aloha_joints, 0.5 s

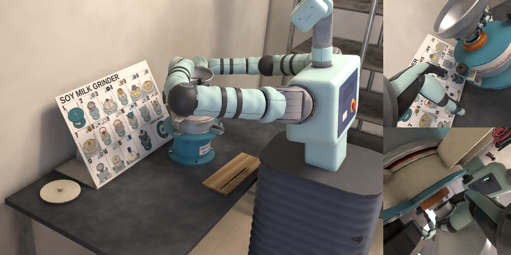R joints 72 36 -55 58 -60 107 -48, 533 -12 291, 9 100 4, -98 9 -19, 45, tips 13 17 104, 18 71 106, 4 77 105. L joints 88 71 -72 114 92 -63 53, 526 152 281, 0 0 -100, -84 55 0, 81, tips 13 10 103, 20 -89 104, 5 -89 105. Torso joints 215. Base. Camera -294 1413 978, 44 -77 -46, -85 -52 5
[1.532, 1.246, -1.262, 1.990, 1.603, -1.106, 0.930, 1.00, 0.013, 0.010, 0.103, 0.020, -0.089, 0.104, 0.005, -0.089, 0.105, 1.257, 0.620, -0.960, 1.007, -1.043, 1.874, -0.831, 0.55, 0.013, 0.017, 0.104, 0.018, 0.071, 0.106, 0.004, 0.077, 0.105, 0.215, 0.000, 0.000, 0.000]

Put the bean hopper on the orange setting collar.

[1.532, 1.247, -1.262, 1.990, 1.603, -1.106, 0.930, 1.00, 0.013, 0.010, 0.103, 0.020, -0.089, 0.104, 0.005, -0.090, 0.105, 1.253, 0.618, -0.962, 1.014, -1.049, 1.864, -0.835, 0.37, 0.014, 0.044, 0.095, 0.018, 0.058, 0.105, 0.003, 0.063, 0.103, 0.215, 0.000, 0.000, 0.000]
